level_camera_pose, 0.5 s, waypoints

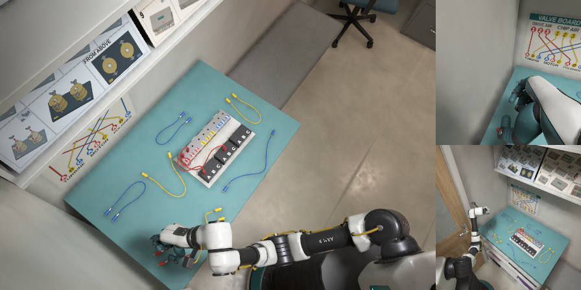R -110 1009 84, -30 85 -43, -82 -1 57, 14, tips 17 27 107, 17 67 108, 7 43 74, -10 40 66, -21 39 60. Base. Camera 1272, 5 91 41, 100 -5 0
R472752271470585457418499557014t500500500i500500500m500500500r500500500l500500500 B500500500

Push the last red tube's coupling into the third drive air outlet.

R471792272464585461427500568014
